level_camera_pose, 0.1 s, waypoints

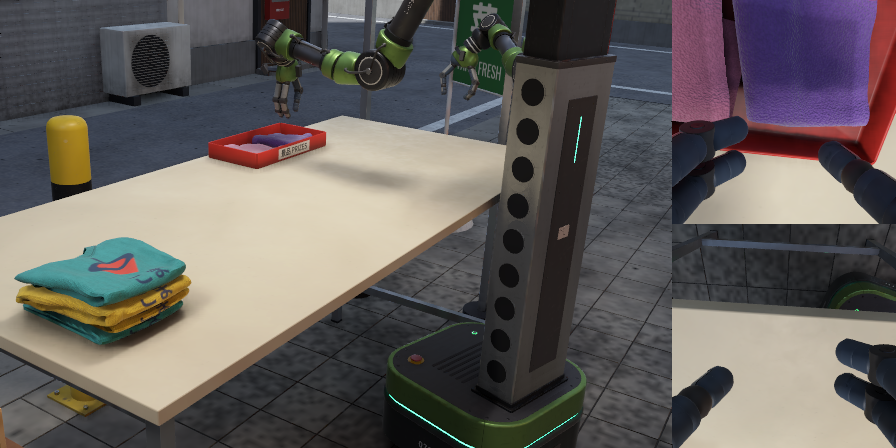R 417 467 2529, -19 96 -20, 90 8 -43, 62, tips 0 -40 145, 12 39 147, -12 38 147. L -114 477 2212, 6 99 10, 46 -12 88, 43, tips 0 30 145, 12 -30 147, -12 -31 147. Base. Camera 603, 1 35 94, 100 -4 0
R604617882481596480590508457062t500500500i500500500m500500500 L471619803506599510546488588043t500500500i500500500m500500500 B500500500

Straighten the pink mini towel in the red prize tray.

R604617882481596479590508456063 L459624796504600506550492586029t500492500i500508500m500508500
